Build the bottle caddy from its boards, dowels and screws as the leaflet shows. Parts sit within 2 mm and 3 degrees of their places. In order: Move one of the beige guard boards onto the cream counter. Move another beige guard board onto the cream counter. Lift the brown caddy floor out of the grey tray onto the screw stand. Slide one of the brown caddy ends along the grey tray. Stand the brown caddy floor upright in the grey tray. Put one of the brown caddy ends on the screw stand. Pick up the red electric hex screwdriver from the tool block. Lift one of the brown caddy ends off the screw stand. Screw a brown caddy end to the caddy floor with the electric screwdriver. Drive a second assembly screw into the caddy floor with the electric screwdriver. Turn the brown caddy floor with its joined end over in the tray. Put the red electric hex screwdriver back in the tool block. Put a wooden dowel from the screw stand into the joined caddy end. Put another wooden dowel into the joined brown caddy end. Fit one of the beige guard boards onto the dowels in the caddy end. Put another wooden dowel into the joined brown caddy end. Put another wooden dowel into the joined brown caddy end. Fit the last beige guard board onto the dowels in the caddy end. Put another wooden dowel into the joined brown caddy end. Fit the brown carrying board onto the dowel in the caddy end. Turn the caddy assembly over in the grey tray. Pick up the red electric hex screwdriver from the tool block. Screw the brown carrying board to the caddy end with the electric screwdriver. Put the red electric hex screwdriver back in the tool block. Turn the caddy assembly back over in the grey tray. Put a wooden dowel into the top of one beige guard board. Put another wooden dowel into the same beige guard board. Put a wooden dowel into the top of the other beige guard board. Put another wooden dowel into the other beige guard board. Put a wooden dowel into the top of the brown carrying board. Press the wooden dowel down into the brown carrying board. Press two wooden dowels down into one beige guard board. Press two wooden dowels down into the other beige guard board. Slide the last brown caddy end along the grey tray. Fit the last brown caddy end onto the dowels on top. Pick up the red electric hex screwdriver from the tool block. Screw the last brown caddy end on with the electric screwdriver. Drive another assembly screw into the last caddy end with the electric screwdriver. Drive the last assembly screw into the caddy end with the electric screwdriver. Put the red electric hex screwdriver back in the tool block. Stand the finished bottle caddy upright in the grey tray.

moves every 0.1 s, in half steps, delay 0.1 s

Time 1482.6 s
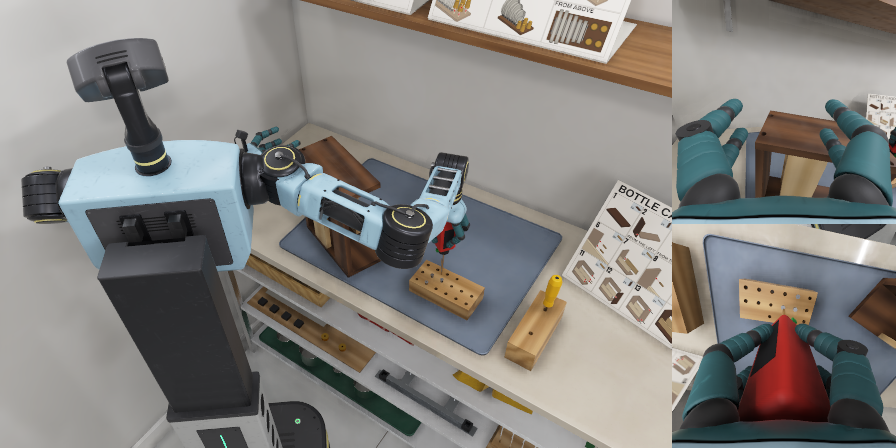C545 R551768501499600501411499546020t519482629i519519630m481517630r481484630e519693433 L452729559578501562562486422086t519551631i519449631m481449632r481551631e333735511

R496510496i503453460m503456465r503542469 L449550614470460478500
Ri503453460m503456465r503542469 L441568606468460480500
Ri503453460m503456465r503542469 L437588588470462484500
Ri503453460m503456465r503542469 L436604564472466488500
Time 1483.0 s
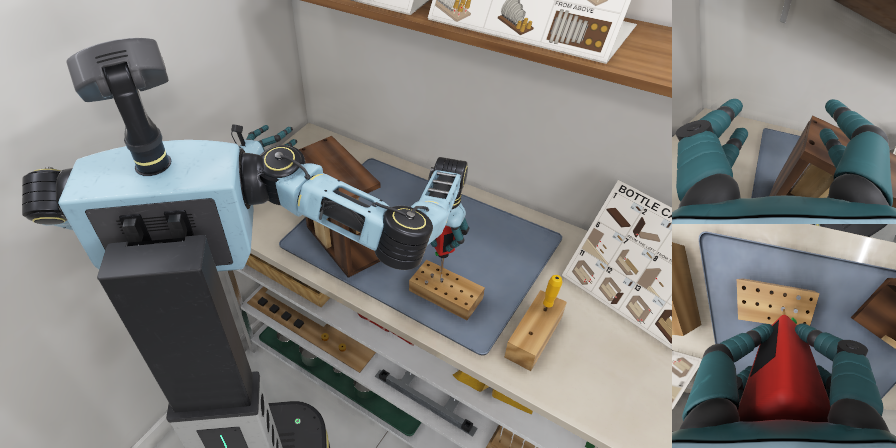C545 R551770501500600501411499546020t519482629i519519630m481517630r481484630e519694434 L444738579563505577574466442086t519551631i519449631m481449632r481551631e338740506

Ri503453460m503456465r503542469 L440620530478472496500
Ri503453460m503456465r503542469 L446628498484482504500
Ri503453460m503456465r503542469 L456632466492492510500
Ri503453460m503456465r503542469 L468630442496500514500
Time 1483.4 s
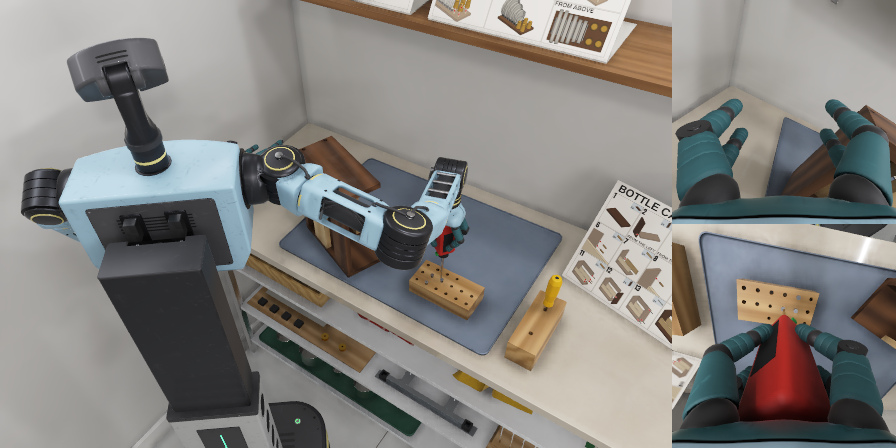C545 R551770501500600501411499546020t519482629i519519630m481517630r481484630e519694434 L434759584552514584580458458086t519551631i519449631m481449632r481551631e340745498

Ri503453460m503456465r503542469 L479622420502510518500e486522444
Ri503453460m503456465r503542469 L497606404508518520500e482516452
R498498498i503453460m503456465r503542469 L523576394518530518500e484510468
Ri503453460m503456465r503542469 L549544392528540516500e492504488
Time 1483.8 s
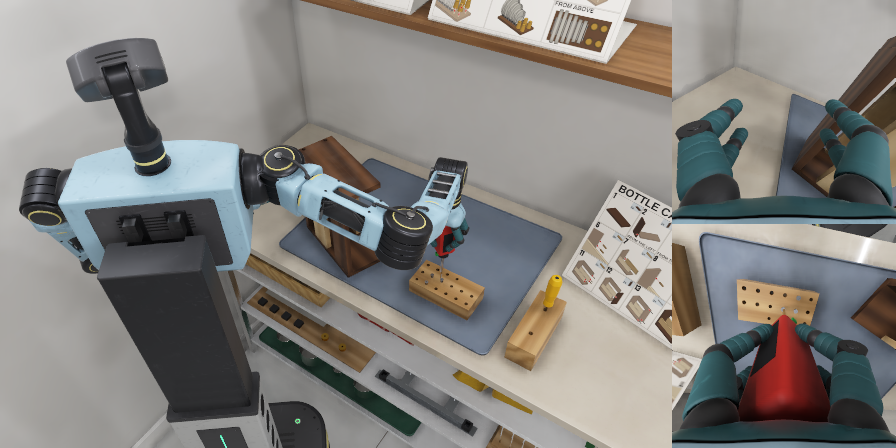C545 R551770501500600501411499546020t519482629i519519630m481517630r481484630e519694434 L432779571555517581581467452086t519551631i519449631m481449632r481551631e338749489

Ri503453460m503456465r503542469 L571508401534546512500e500496514
Ri503453460m503456465r503542469 L581482415536548508500
Ri503453460m503456465r503542469 L579470429534544506500
Ri503453460m503456465r503542469 L572470437532540506500
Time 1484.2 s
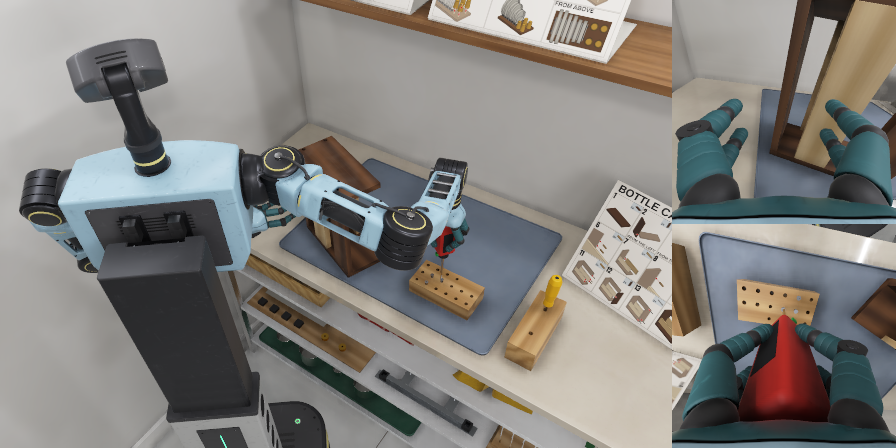C545 R551770501500600501411499546020t519482629i519519630m481517630r481484630e519695434 L444781554574507567568484428086t519551631i519449631m481449632r481551631e337749489

Ri503453460m503456465r503542469 L558474448526532504500
Ri503453460m503456465r503542469 L548478460520526504500
Ri503453460m503456465r503542469 L538484478514518502500
Ri503453460m503456465r503542469 L528490492
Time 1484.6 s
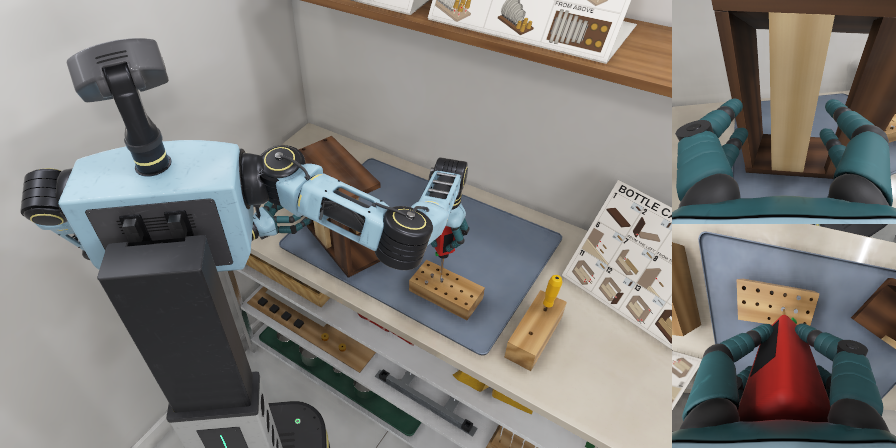C545 R551770501500600501411499546020t519482629i519519630m481517630r481484630e519695434 L455777546584501554554498416086t519551631i519449631m481449632r481551631e340747495

Ri503453460m503456465r503542469 L518494500
Ri503453460m503456465r503542469
Ri503453460m503456465r503542470
Ri503453460m503456465r503542470
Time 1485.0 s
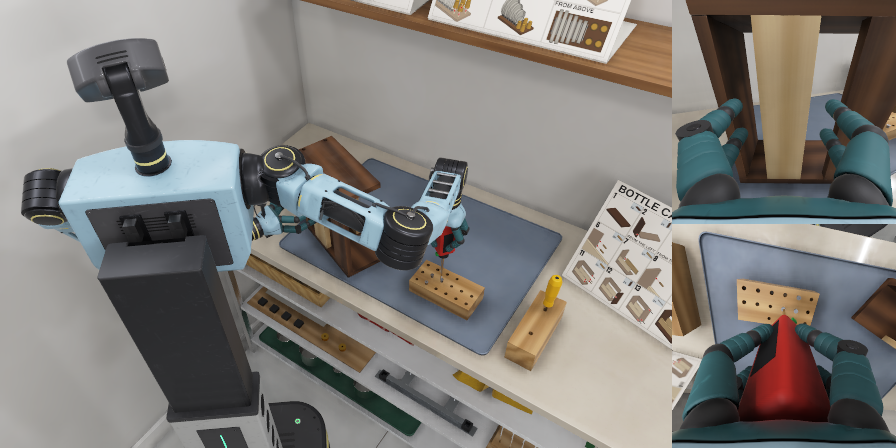C545 R551770501500600501411499546020t519482629i519519630m481517630r481484630e519695434 L458776546586500551551500414086t519551631i519449631m481449632r481551631e343746497

Ri503453460m503456465r503542469
Ri503454460m503456465r503542469
Ri503454460m503456465r503542469
Ri503454460m503456465r503542469
R496496500i503454460m503457465r503542469
Ri503454460m503457465r503542469
Ri503454460m503457465r503542469
Ri503454460m503457465r503542469
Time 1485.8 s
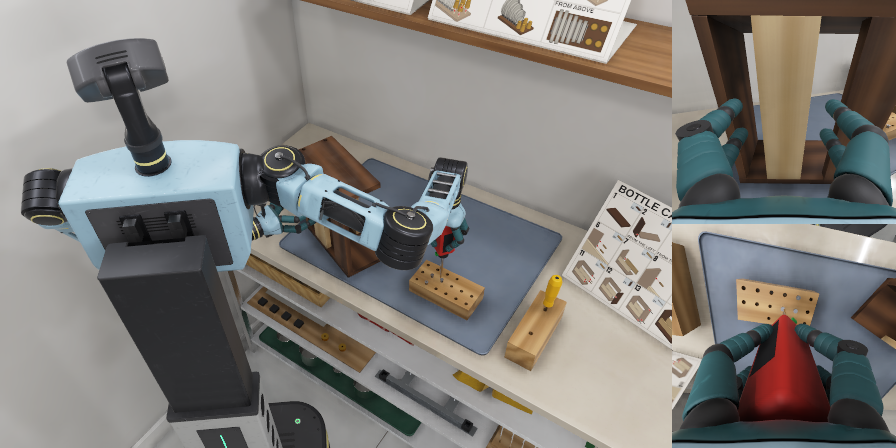C545 R551770501500600501411499546020t519482629i519519629m481516629r481484630e519695434 L458776546586500551551500414086t519551631i519449631m481449632r481551631e343746497

Ri503454460m503457465r503542469
Ri503454460m503457465r503542469
Ri503454460m503457465r503542469
R498498496i503454460m503457465r503542469
R500500496500500498500i503454460m503457465r503542469
R500502496i503454460m503457465r503542469
R500504498i503454460m503457465r503542469
R500504498500500498500i503454460m503457465r503542469
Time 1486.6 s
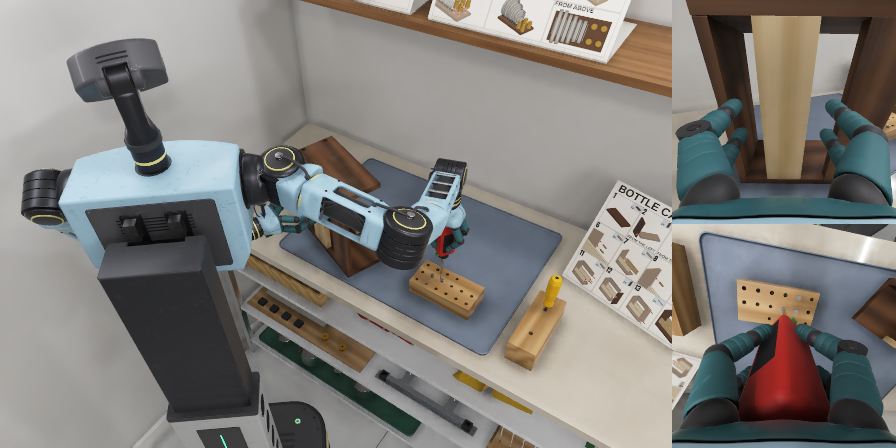C545 R551771501500600501411500546020t519482629i519519629m481516629r481484630e519695434 L458776546586500551551500414086t519551631i519449631m481449632r481551631e343746497

R500506498i503454460m503457465r503542469
R498506498i503454460m503457465r503542469
R498506498i503454460m503457465r503542469
R498506498i503454460m503457466r503542469
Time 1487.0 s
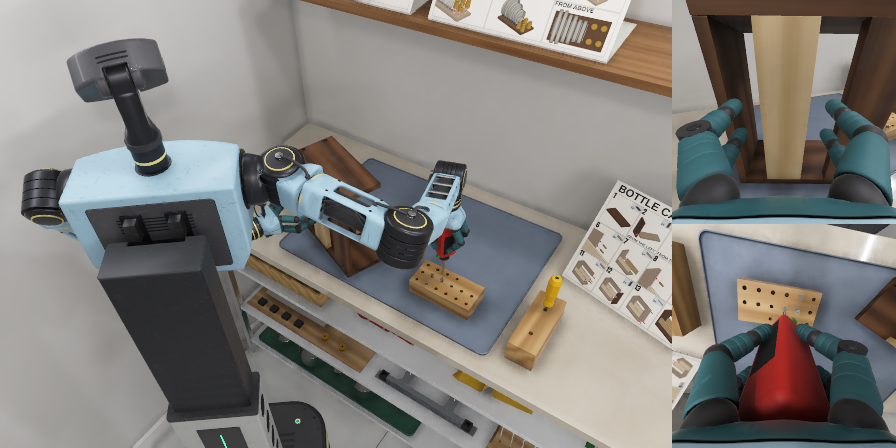C545 R552772501501600501411500546020t519482629i519518629m481516629r481484630e519695434 L458776546586500551551500414086t519551631i519449631m481449632r481551631e343746497

R498508498i503454460m503457466r503542469
R498510498i503454460m503457466r503542469
Ri503454461m503457466r503542469
Ri503454461m503457466r503542469
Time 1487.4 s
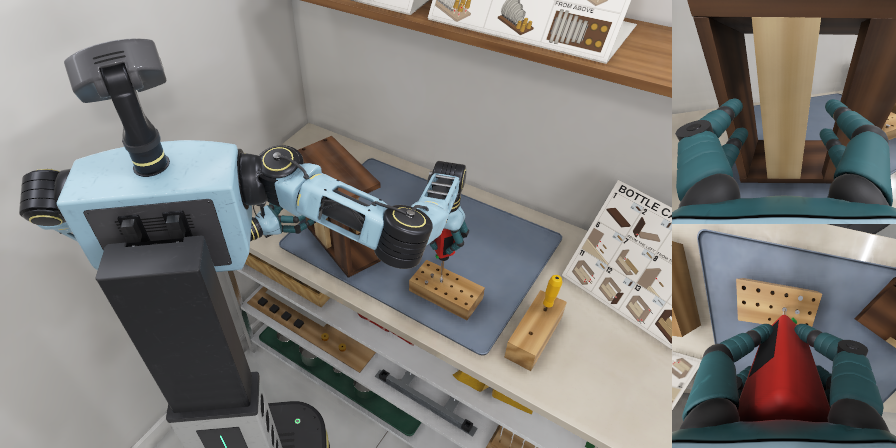C545 R551773501501600501411501546020t519482629i519518629m481516629r481484630e519695435 L458776546586500551551500414086t519551631i519449631m481449632r481551631e343746497

Ri503454461m503457466r503542469
R498498498i503454461m503457466r503542469
R500488498i503454461m503457466r503542469
R500472498i503454460m503457466r504542469
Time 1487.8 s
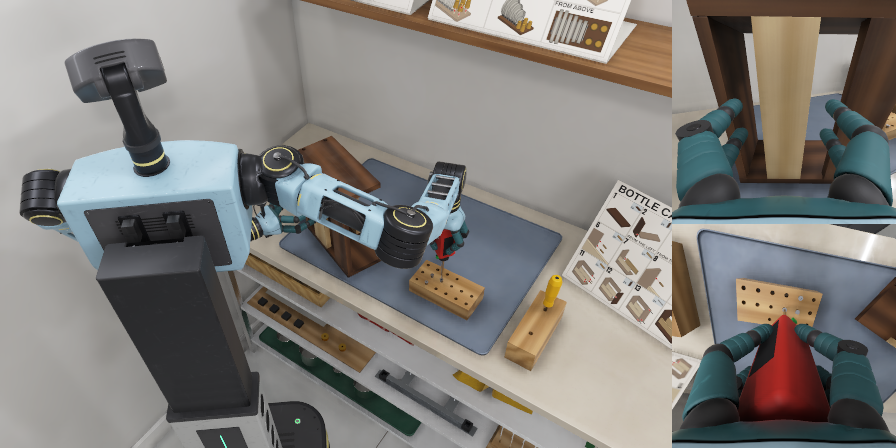C545 R551773501501600501411500546020t519482629i519518629m481516629r481484630e519695435 L458776546586500551551500414086t519551631i519449631m481449632r481551631e343746497

R498454498i503454461m503457466r504542469
R494442496i503454461m503457466r504542469e492492486
R494436496i503454461m503457466r504542469e494494490
R496438498i503454461m503457466r504542469e494496490
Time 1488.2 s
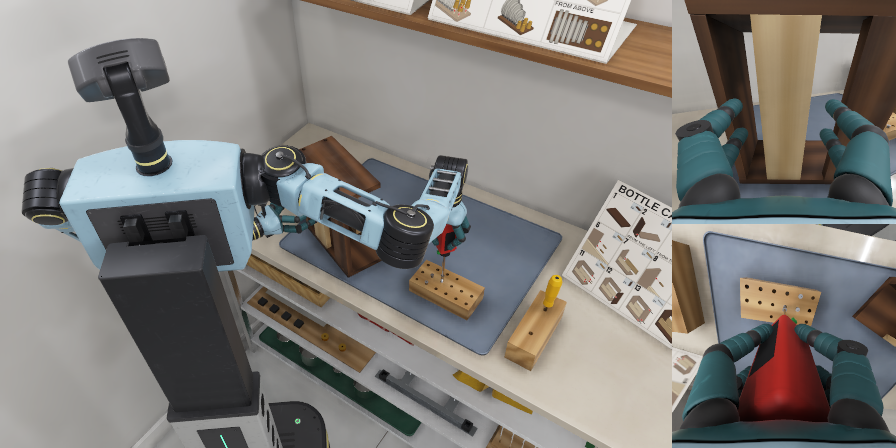C545 R552767501501600501411501546020t519482630i519518629m481516629r481484630e519693433 L458776546586500551551500414086t519551631i519449631m481449632r481551631e343746497

R498446498i503454461m503457466r504542469
R500462500i503454461m503457466r504542469
Ri503454461m503457466r504542469
Ri503454461m503457466r504542469
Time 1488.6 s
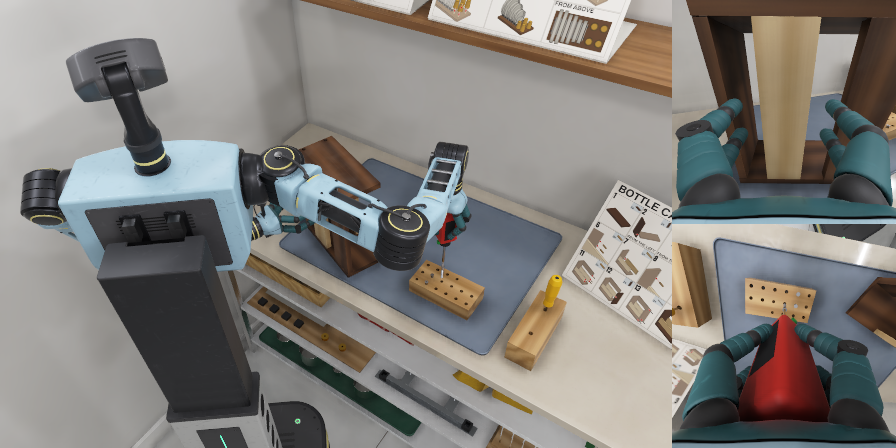C545 R552758501501600501411501546020t519482630i519518629m481516629r481484630e518692432 L458776546586500551551500414086t519551631i519449631m481449632r481551631e343746497

Ri503454461m503457466r504542469
Ri503454461m503457466r504542469
R496496496i503454461m503457466r504542469
R494488498500498500500i503454461m503457466r504542469
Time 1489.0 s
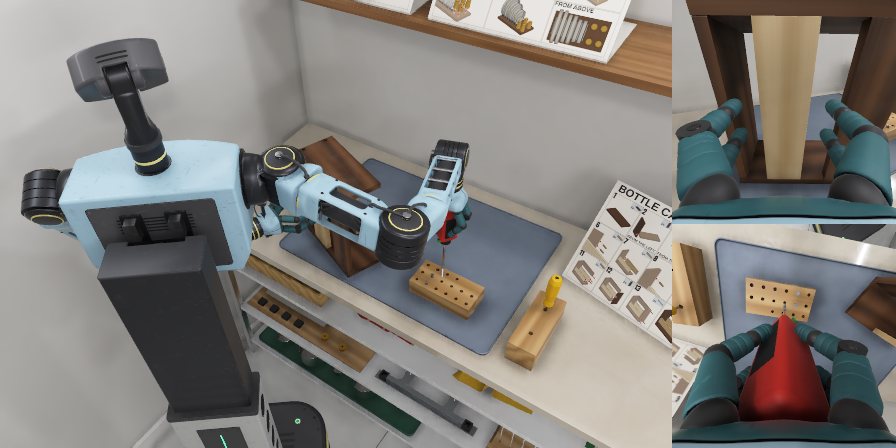C545 R552758501501600501411500546020t519482630i519518629m481516629r481484630e518692432 L458776546586500551551500414086t519551631i519449631m481449632r481551631e343746497

R490466504500494500500t498530483i503454461m503457466r504542469
R486440510500490500500i503454461m503457466r504542469
R480414516502484498500i503454461m503457466r504542469e504494506
R476394520502480500500i503454461m503457466r504542469
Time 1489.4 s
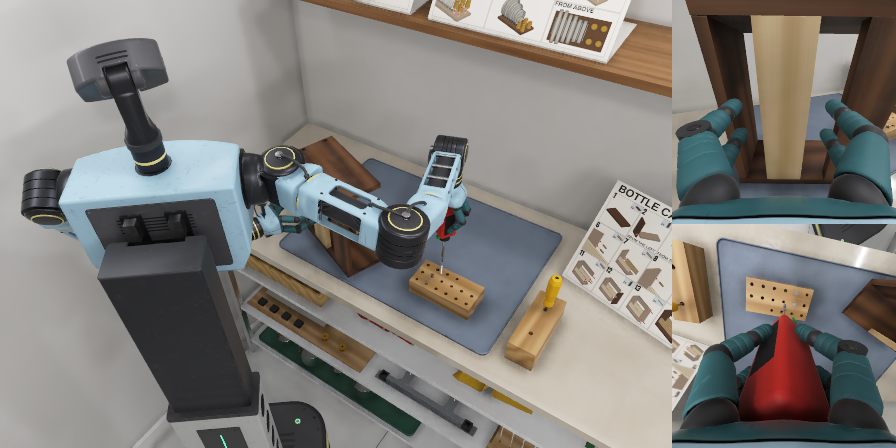C545 R551753502501600501410500544020t519482629i519518629m481516629r481484630e518691432 L458776546586500551551500414086t519551631i519449631m481449632r481551631e343746497

R472376524500478500500i503454461m503457466r504542469
R470364528500476500500i503454461m503457466r504542469e520466526
R468356530500474500500i503454461m503457466r504542469e518436530
R466352530500472500500i503454461m503457466r504542469e516414532
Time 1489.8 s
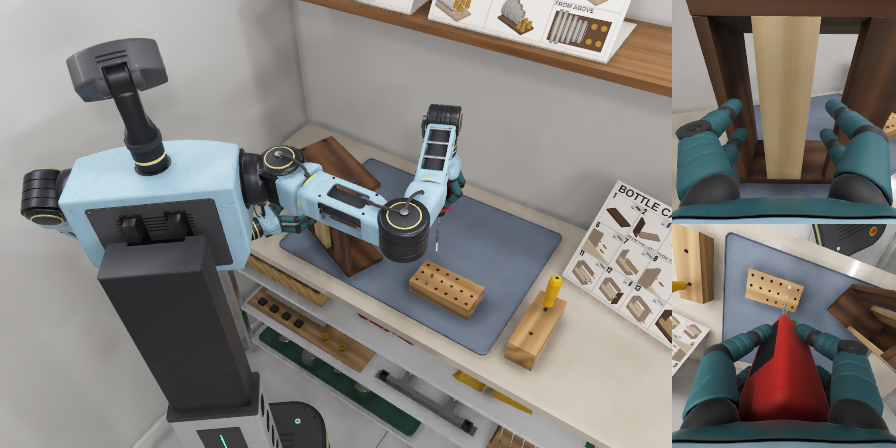C545 R547734506501600502405501533020t519482630i519518629m481516629r481484630e519688434 L458776546586500551551500414086t519551631i519449631m481449632r481551631e343746497

R464350530500472500500i503454461m503457466r504542469e510400534
R462348532500472500500i503454461m503457466r504542469e504396538
R462348534500470502500i503454461m503457466r504542469e496392542
R456356540500470502500i503454461m503457466r504542469e488390546
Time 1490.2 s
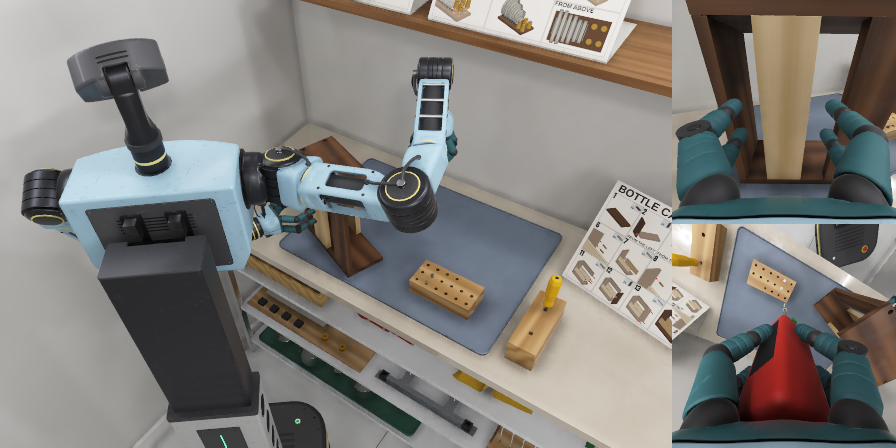C545 R542708511502600502401501517020t518482630i519518629m481516629r481484630e521673439 L458776546586500551551500414086t519551631i519449631m481449632r481551631e343746497

R440378558500468502500i503454461m503457466r504542469e480388554
R421406579500468500500i503454461m503457466r504543469e484406568
R405442597502468500500i503454461m503457466r504543469e489424578
R395472609502470500500i503454461m503457466r504543469e493440586
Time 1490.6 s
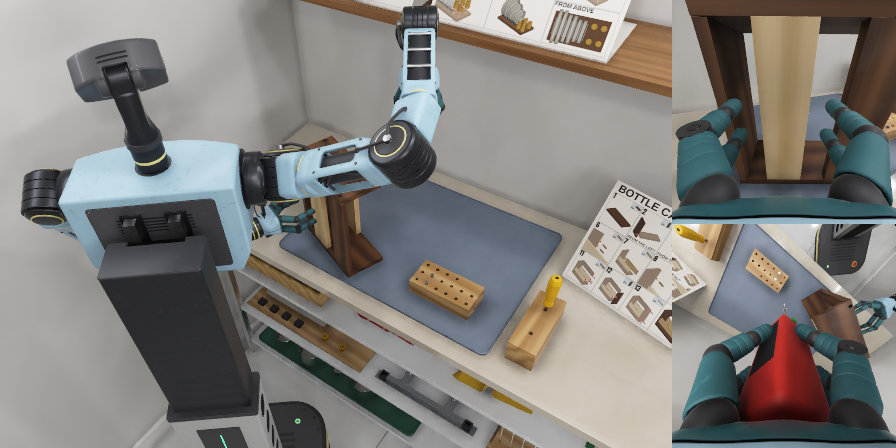C545 R533687520501600501400501499020t518482630i519518629m481516629r481484630e519654448 L458776546586500551551500414086t519551631i519449631m481449632r481551631e343746497

R391490613502472502500i503454461m503457466r504543469e495454594
R391496613502472502500i503454461m503457466r504543468e491460602
R391498611502472502500i503454461m503457466r504543468
R391498611504472502500i503454461m503457466r504543468
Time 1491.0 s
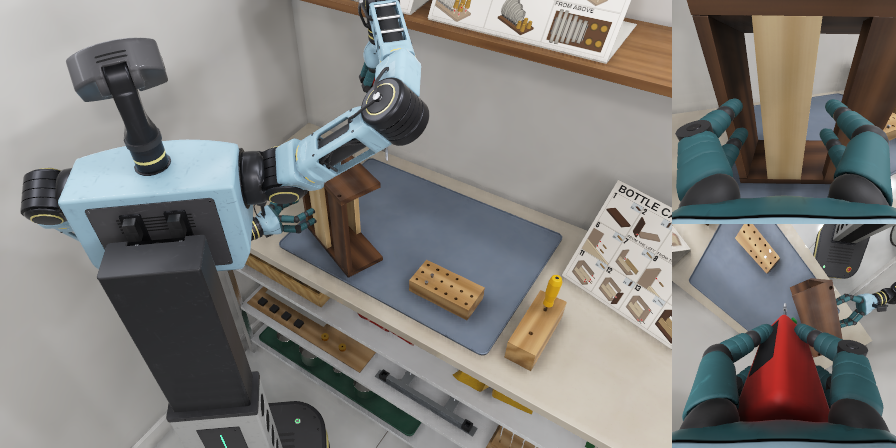C545 R515684540502600500402502482020t518482630i519518629m481516629r481484630e517644464 L458776546586500551551500414086t519551631i519449631m481449632r481551631e343746497

R389500611504472502500i503454461m503457466r504543468e463468612
R389504611504472502500i503454461m503457466r504543468e455472614 L496498496
R391512609504470502500i503454461m503457466r504543468e457490616
R397522605504470502500i503454461m503457466r504543468e461508614
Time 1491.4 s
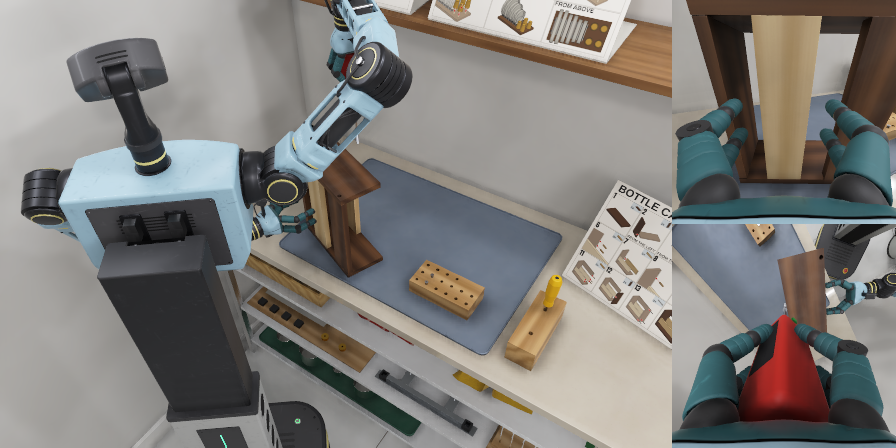C545 R497684559502600500406502466020t518482630i519518629m481516629r481484630e511638484 L458776546586500551551500414086t519551631i519449631m481449632r481551631e343746497

R407530595504472502500i503454461m503457466r504543468e471528608
R423534579502478502500i503454461m503457466r504543468e475532592
R440540558502484502500i503454461m503457466r504543468e485534572
R458544538504488502500i503454461m503457466r504543468e492530550
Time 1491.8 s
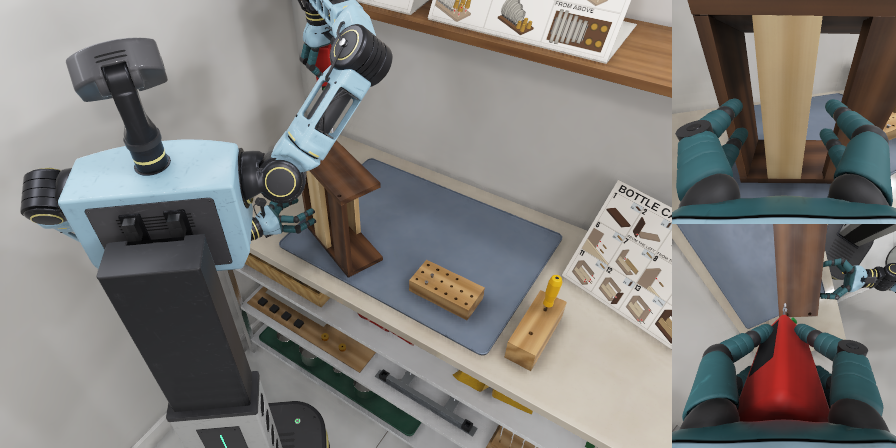C545 R481689576502600501413502451020t518482630i519518629m481516629r481484630e504640502 L458776546586500551551500414086t519551631i519449631m481449632r481551631e343746497

R476542518i503454461m503457466r504543468
R488532506i503454461m503457466r504543468
R496518498i503454461m503457466r504543468
Rt499531483i503454461m503457466r504543468
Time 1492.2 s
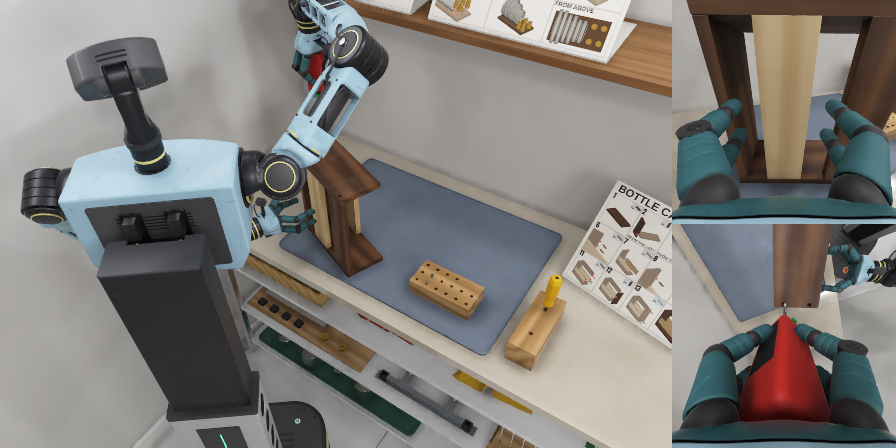C545 R476696581501600501416502446020t518482630i519518629m481516629r481484630e503644508 L458776546586500551551500414086t519551631i519449631m481449632r481551631e343746497

Ri503454461m503457466r504543468
Ri503454461m503457466r504543468
Ri503454461m503457466r504543468
Ri503454461m503457466r504543468
Ri503454461m503457466r504543468
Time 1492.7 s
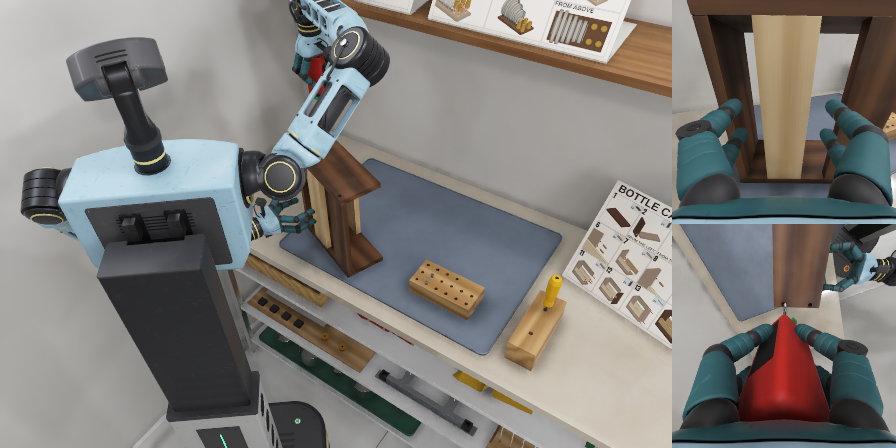C545 R476698581501600502416502446020t519482630i519518629m481516629r481484630e504644508 L458776546586500551551500414086t519551631i519449631m481449632r481551631e343746497

Ri503454461m503457466r504543468
Ri503454461m503457466r504543468
Ri503454461m503457466r504543468
Ri503454461m503457466r504543468
Ri503454461m503457466r504543468
Ri503454461m503457466r504543468
Ri503454461m503457467r504543468
Ri503454461m503457467r504543468
R500496496i503454461m503457466r504543468 L508498502
R502500500i503454461m503457466r504543468 L522498510
R504502500i503454461m503457467r504543468 L534498518
R502506500i503454461m503457467r504543468 L540498522
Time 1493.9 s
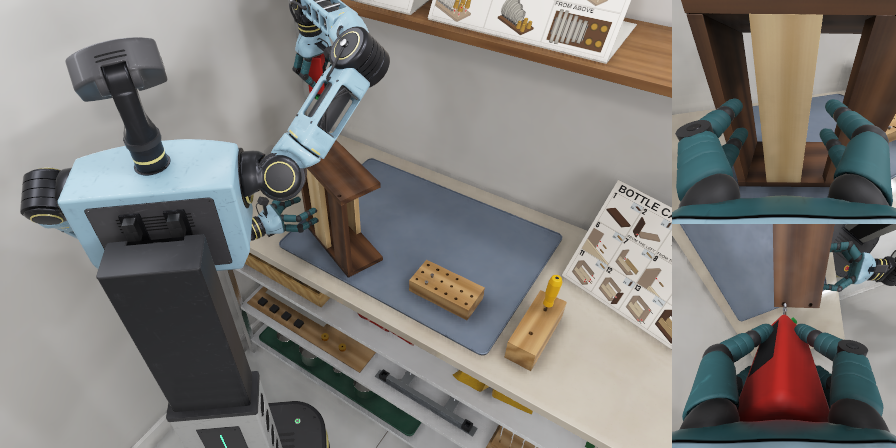C545 R476698581501600502416502446020t519482630i519518629m481516629r481484630e504644508 L460776547586500551551500414086t519551631i519449631m481449632r481551631e345746498

R500508498i503454461m503457467r504543468 L536498520
R498510496i503454461m503457467r504543468 L530498514t500498500i500502500m500501500r500498500
R496510496i503454461m503457467r504543468 L518498508t500489500i500512500m500511500r500488500
R496508496i503454461m503457467r504543468 Lt500489500
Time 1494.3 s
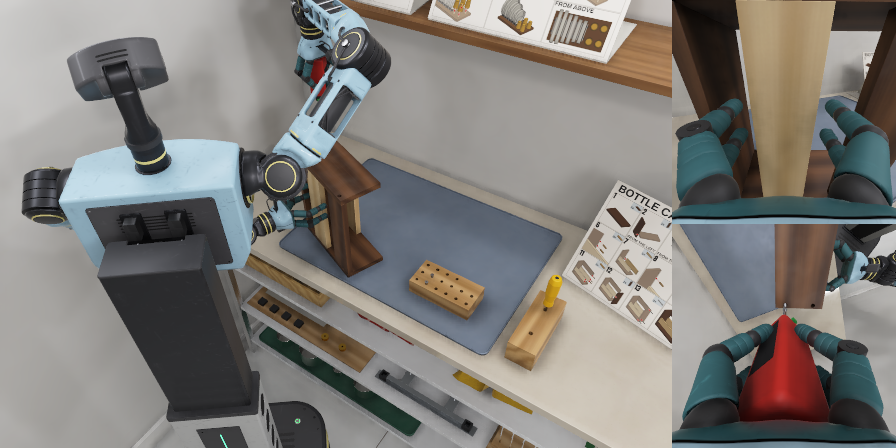C545 R477700582500600502416502446020t519482630i519518629m481516629r481484630e504645509 L467776551586500551551500414084t519550631i519450631m481450632r481550631e353744500

R496508496i503454461m503457467r504543468 Lt500489500i500511500m500510500r500489500
R496508496i503454461m503457467r504543468 Lt500490500i500510500m500511500r500490500
R496506496i503454461m504457467r504543468 Lt500490499i500516499m500514499r500485499
Ri503454461m504457467r504543468 Lt500475495i500539490m500538491r500462490
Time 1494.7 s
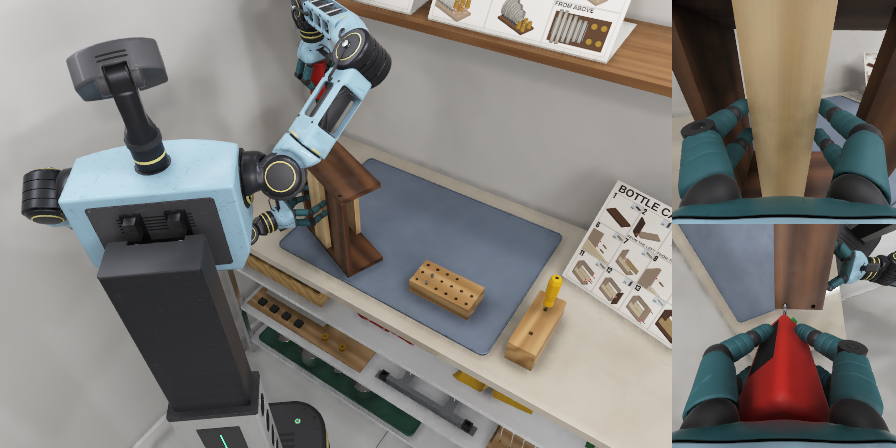C545 R477702582501600502416502446020t519482630i519518629m481516629r481484630e505645509 L468776551586500551551500414066t519540632i519458631m481458632r481541631e355743500

R498500496i503454461m504457467r504543468 Lt500461487i500557475m500556476r500444475
Ri503454461m504457467r504543468 Lt500460486i500558472m500558473r500443472
Ri503454461m504457467r504543468 Lr500444473
Ri503454461m504457467r504543468 L496498498500502500500t500462487
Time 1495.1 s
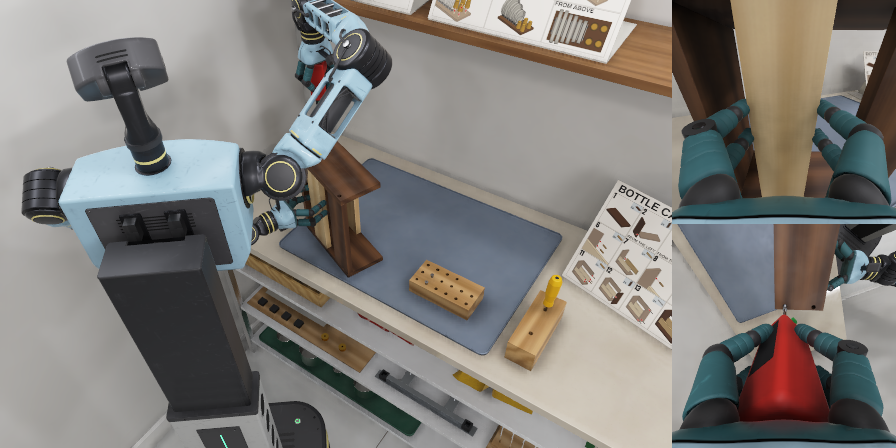C545 R477703582500600502416502446020t519482630i519518629m481516629r481484630e505646509 L468776551586500551551500414062t519538631i519460631m481460631r481539631e355743500

Ri503454461m504457467r504543468
Ri503454462m504457467r504543468
Ri503454462m504457467r504543468
Ri503454461m504457467r504543468
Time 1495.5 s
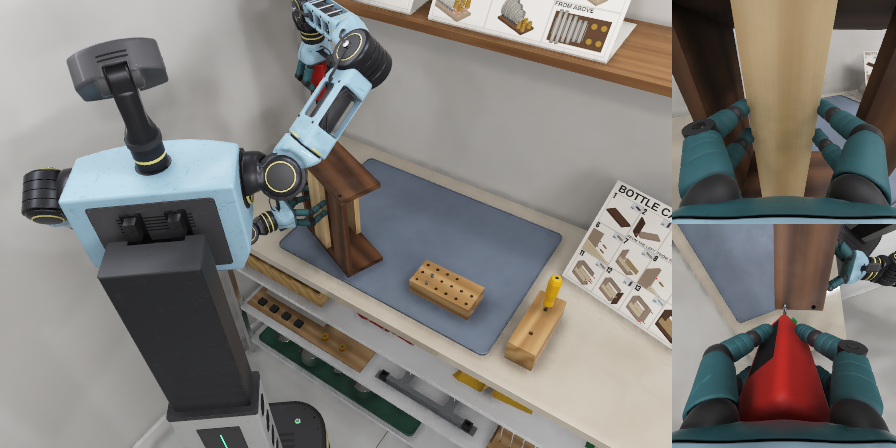C545 R477703582500600502416502446020t519482630i519518629m481516629r481484630e505646509 L468776551586500551551500414062t519539631i519460631m481460631r481539631e355743500

Ri503454461m504457467r504543468
Ri503454461m504457467r504543468
Ri503454462m504457467r504543468
Ri503454462m504457467r504543468
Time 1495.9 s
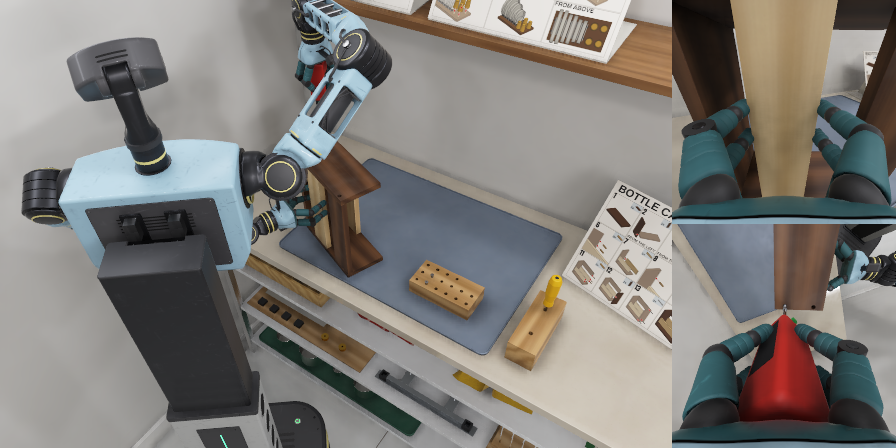C545 R477703582500600502416502446020t519482630i519518629m481516629r481484630e505646509 L468776551586500551551500414062t519539631i519460631m481460631r481539631e355743500

Ri503454462m504457467r504543468
R496502498i503454461m504457467r504543468
R496508498i503454461m504457467r504543468
R496512498i503454462m504457467r504543468
R496516496i503454462m504457467r504543468
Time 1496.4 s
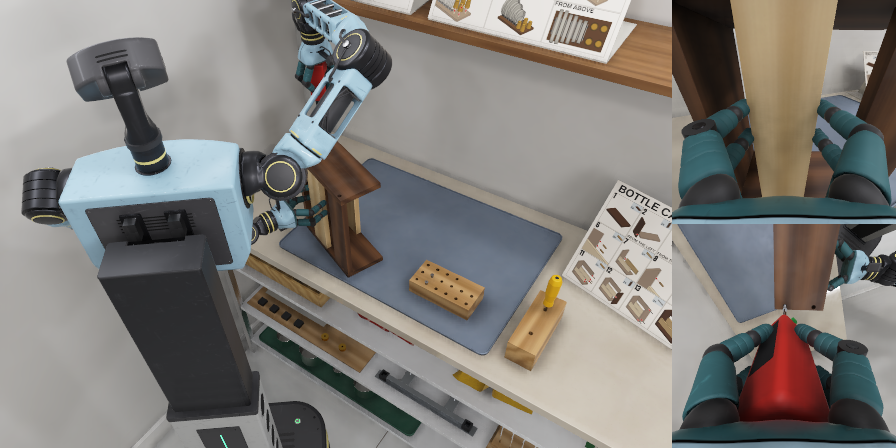C545 R477703582500600502416502446020t519482629i519518629m481516629r481484630e505646509 L468776551586500551551500414062t519539631i519460631m481460631r481539631e355743500

R498518498i503454462m504457467r504543468
R498520498i503454462m504457467r504543468
R500520500t500532481i500455466m500457466r500544465
R500522500
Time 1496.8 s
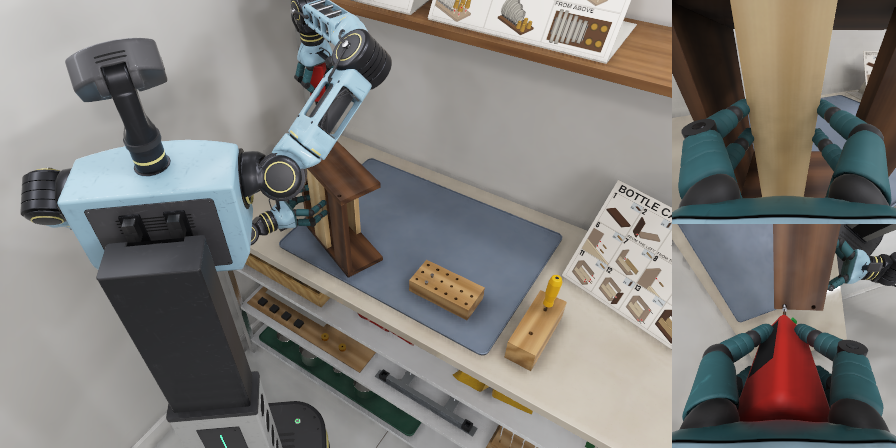C545 R477704582501600503416502446020t519482629i519518629m481516629r481484630e505646509 L468776551586500551551500414062t519538631i519460631m481460631r481539631e355743501

hold
R500520498
R500520498
R500522498
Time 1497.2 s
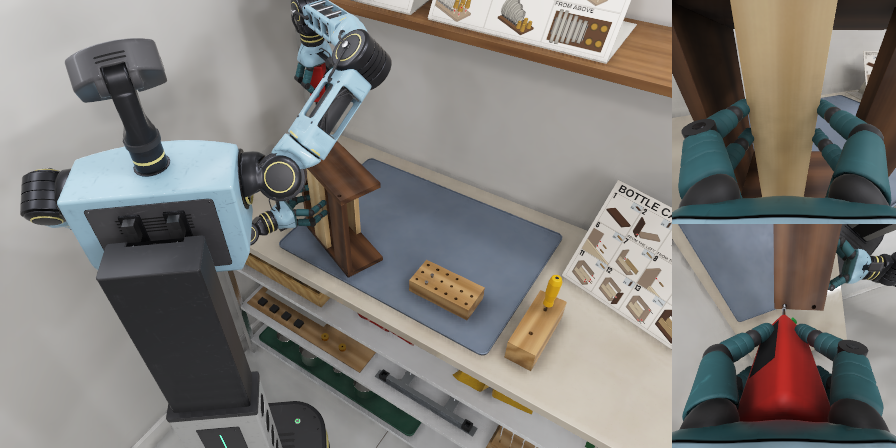C545 R476704582500600503416502445020t520483629i519518629m481516629r481484629e505646509 L468776551586500551551500414062t519538631i519460631m481460631r481539631e355743501

hold
R500520498
R500520498
R500520498
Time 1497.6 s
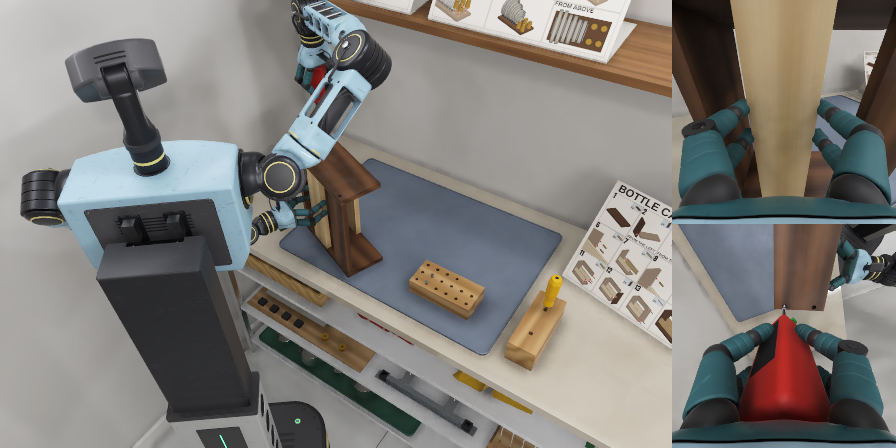C545 R476705582500600503416502445020t520483629i519518629m481516629r481484629e505646509 L468776551586500551551500414062t519538631i519460631m481460631r481539631e355743501

R500520498
R500520498
R500520498
R500520498
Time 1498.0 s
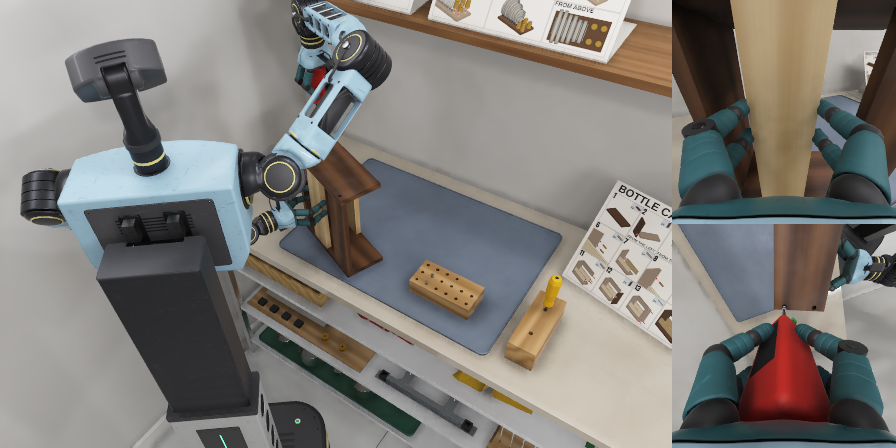C545 R476706582500600503417502445020t520483629i519518629m481516629r481484629e505646509 L468776551586500551551500414062t519538631i519460631m481460631r481539631e355743501

R500520498
R500520498
R500520498
R500520498
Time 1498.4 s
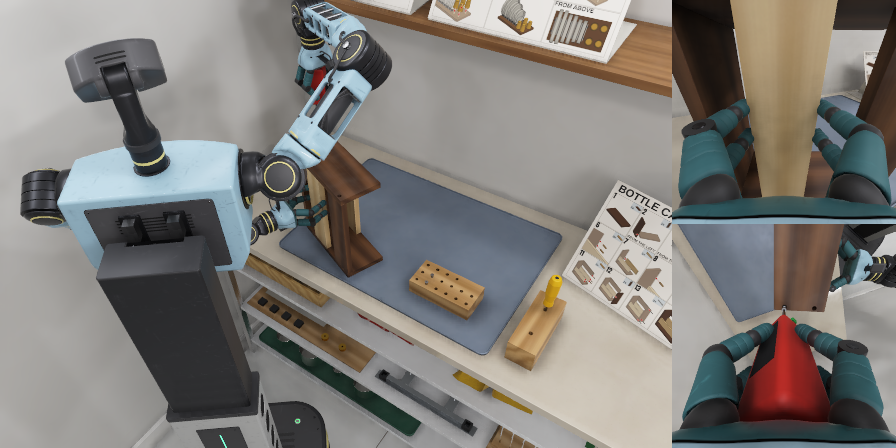C545 R476706582500600503417502445020t520483629i519518629m481516629r481484629e505647509 L468776551586500551551500414062t519538631i519460631m481460631r481539631e355743501

R500520500
R500520500
R500520498
R500520498
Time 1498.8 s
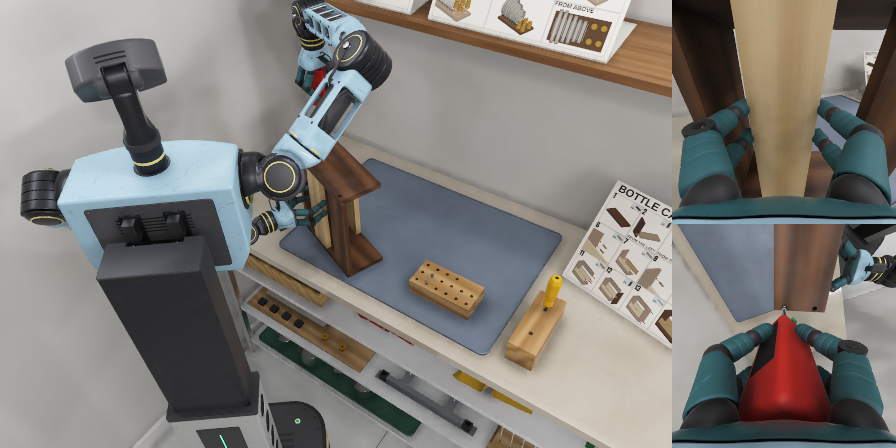C545 R477707582500600503417502444020t520483629i519518629m481516629r481484629e505647510 L468776551586500551551500414062t519538631i519460631m481460631r481539631e355743501

R500520498
R500520498
R500520498
R500520498
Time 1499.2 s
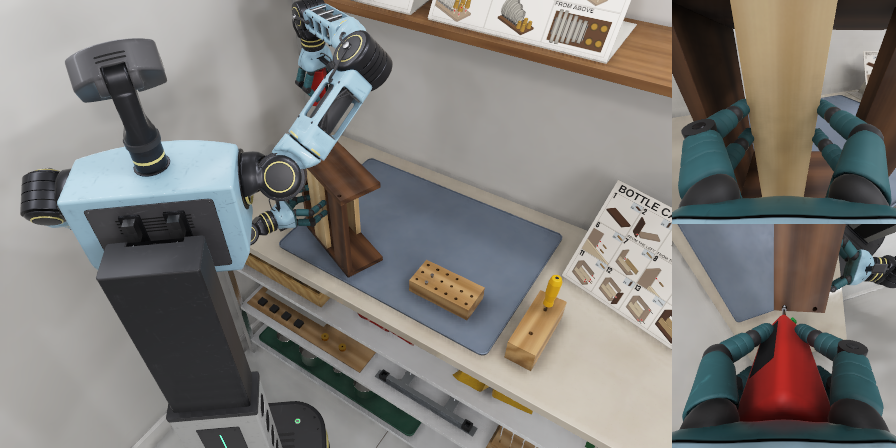C545 R477707582500600503417502444020t520483629i519518629m481516629r481484629e505647510 L468776551586500551551500414062t519538631i519460631m481460631r481539631e355743501

R500520500
R500520498
R500520498
R500520498
